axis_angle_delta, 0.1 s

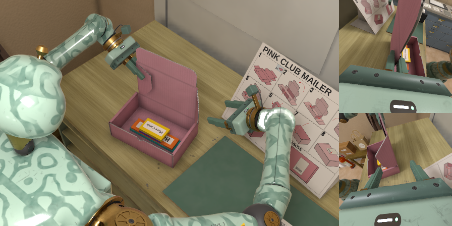R 573 -141 184, 6 87 -49, 100 -7 0, 76. L 554 146 182, 1 -86 -50, -100 0 0, 7. Base. Camera -123 -482 1118, 50 38 -78, 61 -79 0

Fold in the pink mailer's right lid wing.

right position: 0.3 0.8 0.0; rotation: 0.00 0.03 -1.00 1.0; gripper: 4.6
left position: 0.0 0.0 0.0; rotation: -0.84 -0.43 -0.34 0.1; gripper: 0.7
base: 0.0 0.0 0.0
